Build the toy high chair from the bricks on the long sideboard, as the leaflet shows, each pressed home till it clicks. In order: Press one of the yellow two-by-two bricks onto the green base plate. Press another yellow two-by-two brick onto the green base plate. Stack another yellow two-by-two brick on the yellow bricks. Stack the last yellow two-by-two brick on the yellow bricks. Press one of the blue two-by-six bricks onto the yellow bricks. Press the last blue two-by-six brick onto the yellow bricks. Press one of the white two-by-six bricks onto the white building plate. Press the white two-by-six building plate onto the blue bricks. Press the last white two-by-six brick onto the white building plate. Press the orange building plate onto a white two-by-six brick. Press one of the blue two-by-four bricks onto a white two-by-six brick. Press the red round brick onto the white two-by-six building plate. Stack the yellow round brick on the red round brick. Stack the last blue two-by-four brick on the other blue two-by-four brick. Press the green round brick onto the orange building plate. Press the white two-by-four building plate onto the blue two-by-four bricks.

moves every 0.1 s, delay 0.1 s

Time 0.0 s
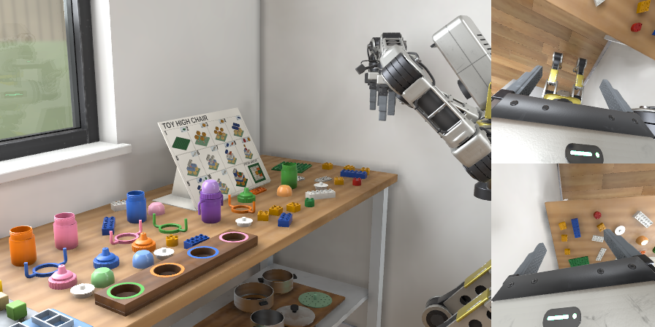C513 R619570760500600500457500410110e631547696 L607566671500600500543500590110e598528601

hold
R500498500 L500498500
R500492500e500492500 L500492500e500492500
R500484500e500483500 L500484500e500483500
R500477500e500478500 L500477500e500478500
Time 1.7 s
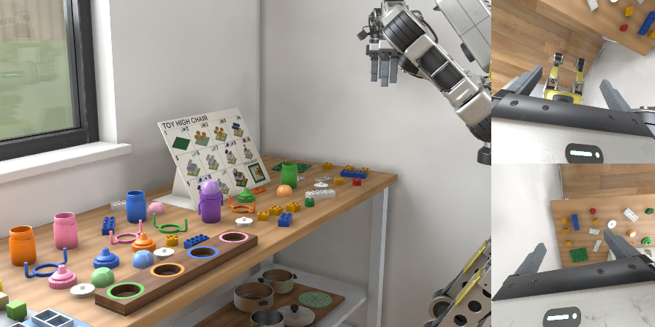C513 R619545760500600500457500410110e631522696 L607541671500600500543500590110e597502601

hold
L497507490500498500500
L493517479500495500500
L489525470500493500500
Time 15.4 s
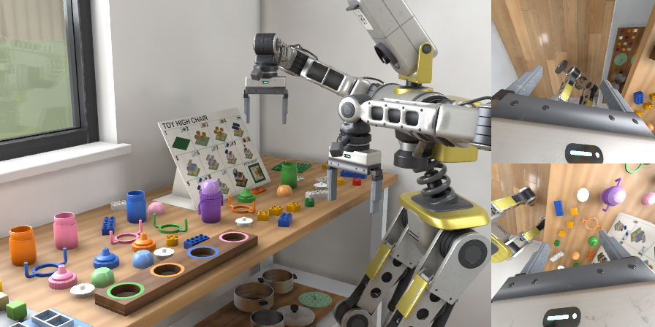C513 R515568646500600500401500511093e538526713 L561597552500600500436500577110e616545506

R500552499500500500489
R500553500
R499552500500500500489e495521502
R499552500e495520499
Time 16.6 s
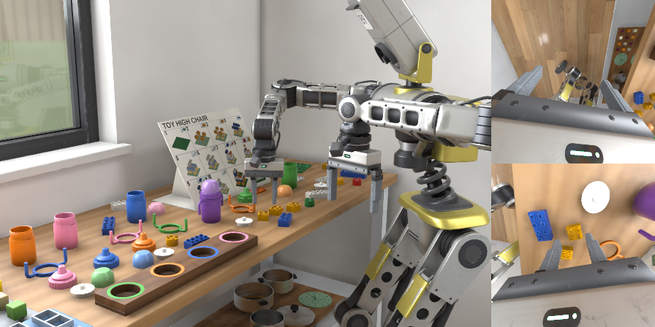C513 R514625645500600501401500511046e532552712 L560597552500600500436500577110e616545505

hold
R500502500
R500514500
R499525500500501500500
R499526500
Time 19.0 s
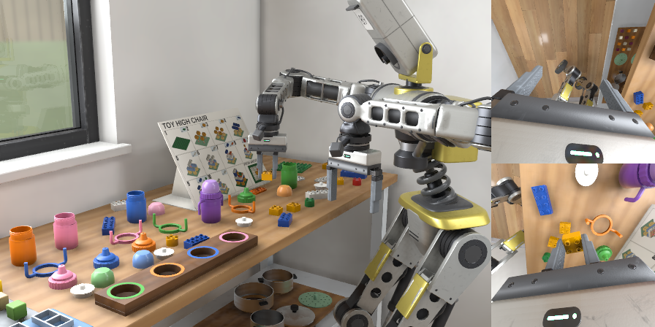C513 R517607659499600500401499515031e540544728 L561597552500600500436500577110e616545506

R513496554501504500500
R514499554500504500500e541506539
R514500554500503499500
R513501554501503499500
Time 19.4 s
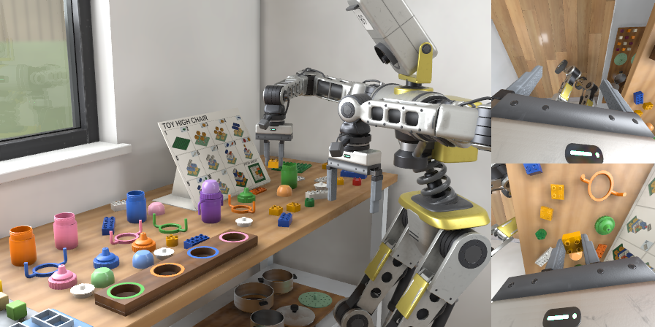C513 R523604682499600500402500521031e557546747 L560597552500600500436500577110e616545505

R513501554501504500500
R514500553500504500500
R514500553500503500500
R513500554501503500500
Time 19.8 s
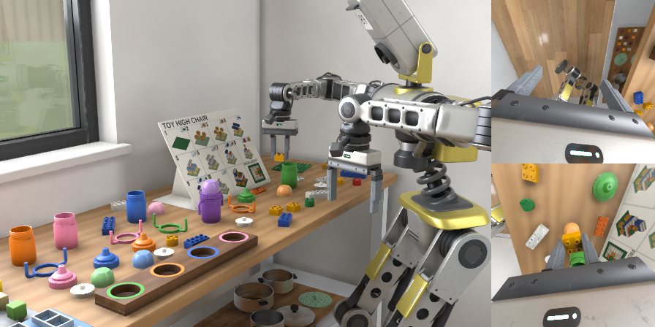C513 R529605706500600499403500526031e578552759 L561597552500600500436500577110e616545505

R513500554501504500500
R513500554501504500500e541515504
R514500554501504500500e537515501
R513500553500504500500e532513499
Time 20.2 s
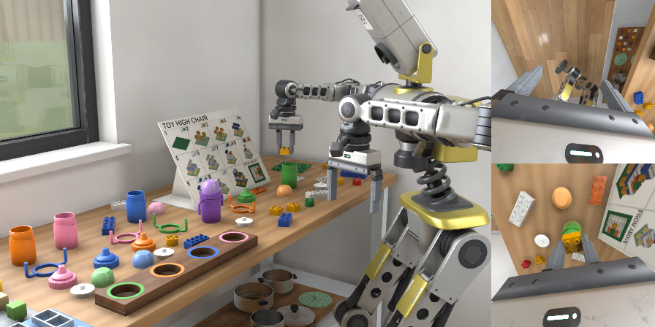C513 R535605729499600500405500531031e599559763 L561597552500600500436500577110e616545505

R513500553500503499500e527511498
R513500554501503500500
R513500554501504500500
R514502554501504500500e517497498
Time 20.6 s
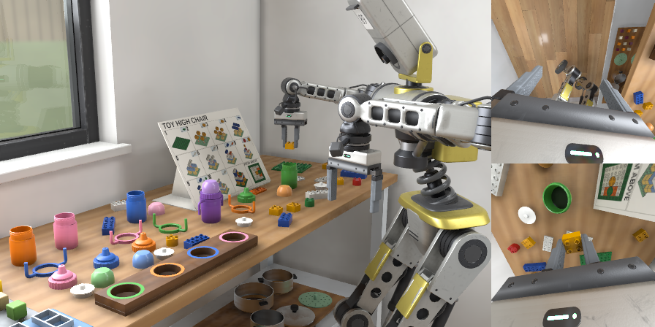C513 R541605753500600500407500536031e611564762 L560597552500600500436500577110e616545505

R513504553500503500500
R513510552500503500500
R512518549501503500500
R510529543501503500500
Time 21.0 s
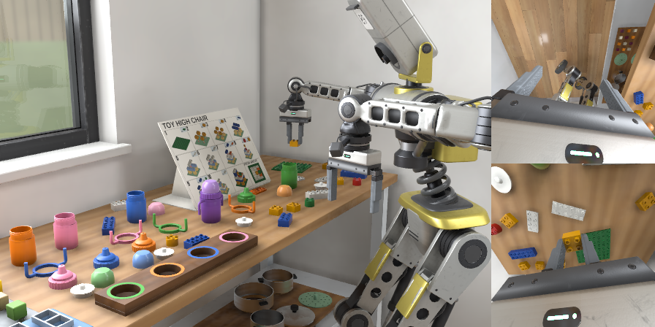C513 R547607776500600499409500541031e617563761 L561597552500600500436500577110e616545505

R508538535501502500500e498504500
R505543522501501500500e497506500
R501543511e496505500
R500533504
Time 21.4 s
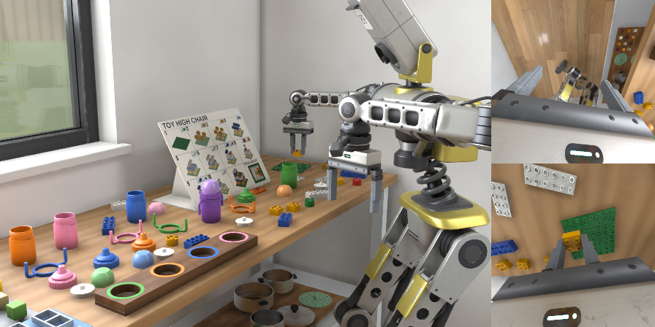C513 R551622791500600500410500544031e617564761 L561597552500600500436500577110e616545505

R499522501
R500511500500501500500
hold
hold
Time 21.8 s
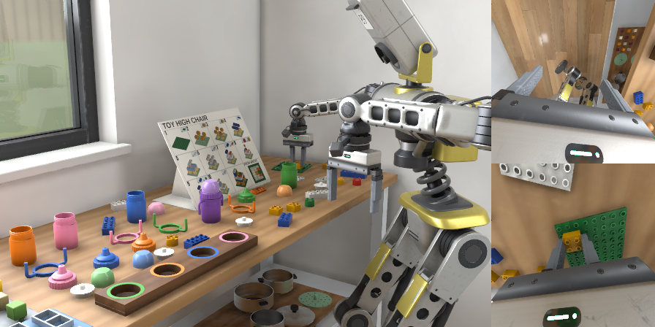C513 R551632792500600500410500544031e615564762 L561597552500600500436500577110e616545505

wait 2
R498501500499499500500
R496501500499498500500
R496501499500498500500
hold
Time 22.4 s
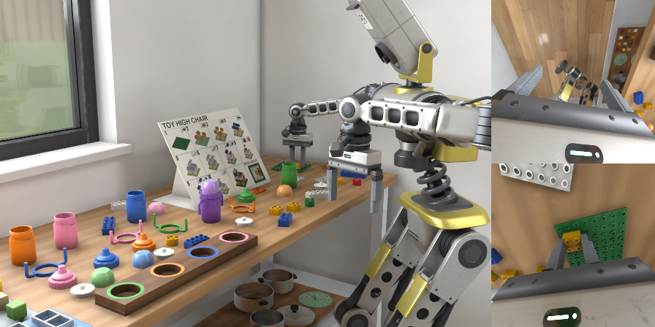C513 R551632792500600500410500543031e615564762 L561597552500600500436500577110e616545505

R500500500
R500499500
R500500500
R499502500
